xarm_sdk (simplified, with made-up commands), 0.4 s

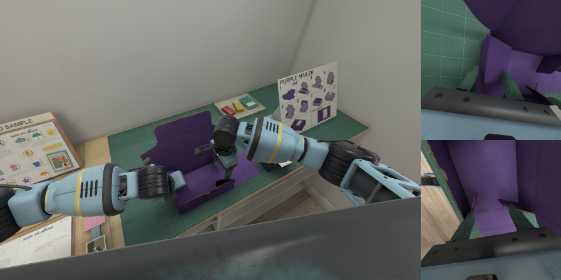R 448 -110 80, 3 1 -100, 95 32 3, 76. L 400 72 67, 38 -11 -92, 23 -95 21, 52. Base. Camera 104 -12 630, 67 -10 -74, -16 -99 0
right.set_servo_cartesian([447.6, -110.4, 80.3, 178.1, 0.0, 108.6])
right.set_gripper_position(584)
left.set_servo_cartesian([400.4, 72.1, 67.1, 167.2, -19.9, 18.0])
left.set_gripper_position(404)
base.move(0.0, 0.0, 0.0)

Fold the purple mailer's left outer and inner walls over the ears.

right.set_servo_cartesian([446.3, -109.1, 69.3, 177.4, -0.4, 108.2])
right.set_gripper_position(582)
left.set_servo_cartesian([403.8, 75.9, 39.5, 178.8, -35.2, 18.4])
left.set_gripper_position(403)
base.move(-0.1, -0.1, 0.0)
